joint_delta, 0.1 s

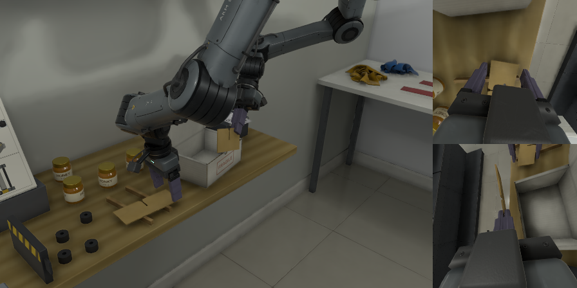R joints 9 31 -45 93 -62 -15 22, 277 -27 153, -16 68 -71, 98 1 -21, 1. L joints 11 28 -36 74 -59 -44 -20, 353 207 42, -5 -16 -99, -96 28 0, 74. Torso joints 737. Base. Camera -240 935 660, 46 -76 -46, -85 -53 3

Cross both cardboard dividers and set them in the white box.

R500500500500500500500499 L503493488475528509477500 B500500500
